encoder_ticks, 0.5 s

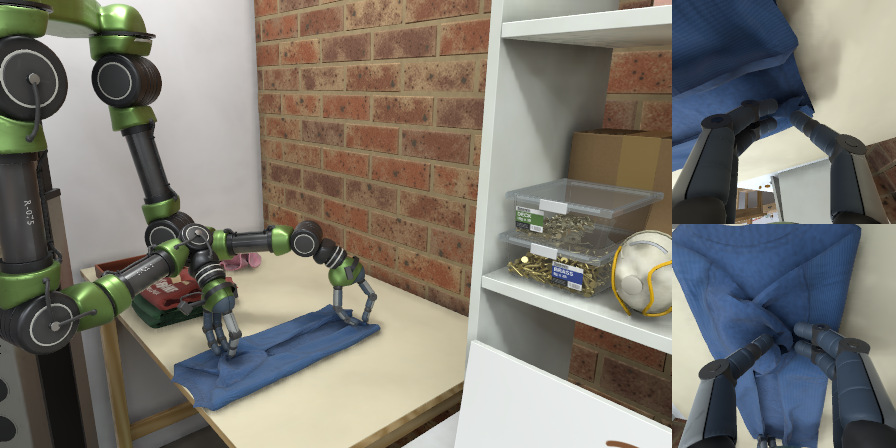R joints -58 -9 110 -51 -108 -89, 327 -26 40, 12 -12 -98, -68 71 -17, 22, tips 0 -20 145, 12 19 146, -12 19 146. L joints -7 5 91 -4 -42 -152, 620 130 32, 27 -27 -92, 95 25 20, 13, tips 0 15 143, 12 -15 145, -12 -14 145. Torso joints 653. Base. Camera 563 -990 587, 0 96 -27, 100 0 0
1388,1944,3303,1463,820,1031,22,0,-20,145,12,19,146,-12,19,146,1972,2105,3088,2002,1573,320,13,0,15,143,12,-15,145,-12,-14,145,653,0,0,2048

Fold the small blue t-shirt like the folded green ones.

1394,1943,3309,1485,821,1030,22,0,-21,145,12,19,146,-12,19,146,1967,2116,3084,1987,1537,319,20,0,19,146,12,-18,147,-12,-18,147,653,0,0,2048
